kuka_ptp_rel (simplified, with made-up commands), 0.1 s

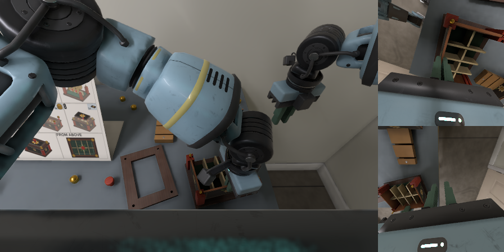R joints 124 46 -124 105 -76 71 38, 446 -260 154, -1 0 -100, 23 -97 0, 17. L joints 115 -12 -117 100 -77 58 28, 283 -107 77, 0 0 -100, 97 24 0, 3. Torso joints 514. Base. Head 0 50. Camera 94 0 541, 64 0 -77, 0 -100 0

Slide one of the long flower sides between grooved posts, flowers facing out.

R: PTP_REL {A1 -0.03, A2 -0.01, A3 0.00, A4 -0.06, A5 0.01, A6 0.00, A7 -0.05}
L: PTP_REL {A1 -0.37, A2 -0.21, A3 -0.34, A4 -0.23, A5 -0.28, A6 -0.24, A7 0.07}
L: GRIP(0.4)
